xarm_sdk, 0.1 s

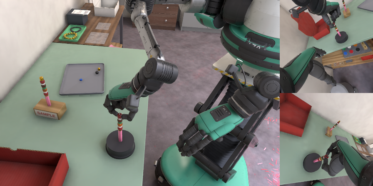R 540 -164 141, 0 0 -100, 32 -95 0, 4, tips 18 33 106, 18 60 108, 6 44 64, -11 42 58, -22 41 52. L 437 52 147, 1 -1 -100, -86 51 -1, 96, tips 15 12 123, 21 -106 124, 4 -106 125, -13 -107 122, -28 -104 102. Camera 829 191 617, -55 -54 -64, -72 69 5
right.set_servo_cartesian([540.4, -164.1, 140.9, -179.8, 0.2, 19.0])
right.set_gripper_position(34)
right.move_thumb(18.1, 33.2, 105.9)
right.move_index(18.1, 59.7, 108.0)
right.move_middle(6.0, 44.5, 64.0)
right.move_ring(-10.5, 42.4, 57.6)
right.move_little(-21.7, 41.3, 51.8)
left.set_servo_cartesian([437.4, 52.1, 146.5, -179.5, -0.2, -120.4])
left.set_gripper_position(850)
left.move_thumb(15.1, 12.0, 123.1)
left.move_index(21.1, -105.7, 124.2)
left.move_middle(4.0, -106.2, 125.3)
left.move_ring(-12.5, -106.9, 121.5)
left.move_little(-28.1, -104.4, 102.2)

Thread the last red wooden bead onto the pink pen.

right.set_servo_cartesian([540.4, -164.1, 141.0, -179.8, 0.2, 19.0])
right.set_gripper_position(49)
right.move_thumb(18.0, 31.7, 105.9)
right.move_index(18.1, 61.2, 107.6)
right.move_ring(-10.7, 42.6, 57.6)
right.move_little(-21.4, 41.3, 51.7)
left.set_servo_cartesian([437.3, 52.0, 146.6, -179.5, -0.2, -120.4])
